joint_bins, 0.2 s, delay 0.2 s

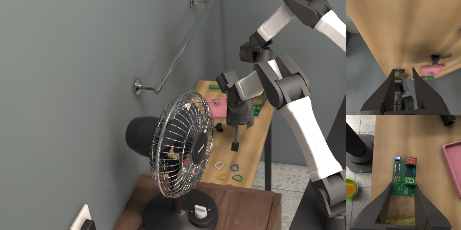R joints -14 58 81 51 61 69, 472 -284 754, -4 50 -86, 100 7 0, 44. L joints 39 48 86 10 67 -26, 449 -80 797, 17 -65 -74, 96 29 -3, 34. Camera -101 1293 1906, 41 -71 -57, -89 -44 -10

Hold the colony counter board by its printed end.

132 126 132 128 128 130 115 128 128 128 128 128 128 116
